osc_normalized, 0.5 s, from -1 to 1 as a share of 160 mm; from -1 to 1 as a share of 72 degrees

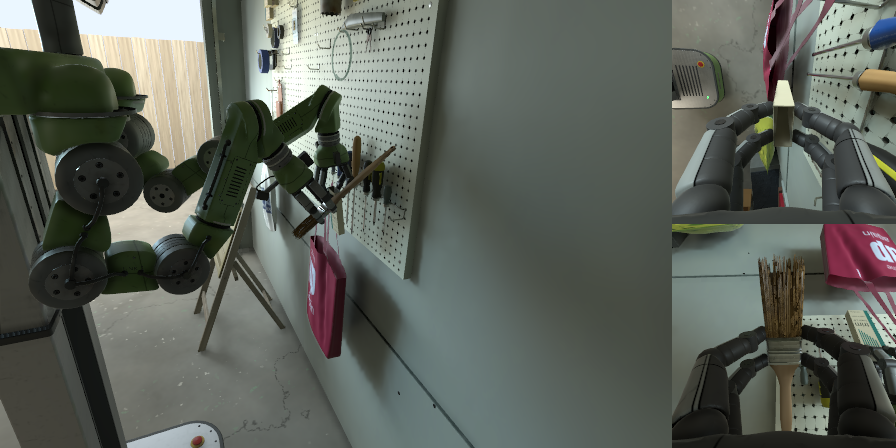R 491 -144 1189, 62 0 -79, 0 100 0, 32, tips 19 -24 146, 18 24 146, -18 25 146, -18 -25 146. L 609 46 1164, 19 9 -98, 98 1 19, 15, tips 18 15 146, 18 -17 146, -18 -17 146, -18 15 146. Camera 203 -857 1468, 39 84 -38, 91 -40 4

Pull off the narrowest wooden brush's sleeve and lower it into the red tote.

[0.004, 0.003, -0.283, 0.000, 0.000, 0.000, 0.72, 0.000, 0.000, 0.000, 0.000, 0.000, 0.000, 0.000, 0.000, 0.000, 0.000, 0.000, 0.000, 0.000, 0.000, -0.288, 0.000, 0.000, 0.000, 0.98, 0.000, 0.000, 0.000, 0.000, 0.000, 0.000, 0.000, 0.000, 0.000, 0.000, 0.000, 0.000]
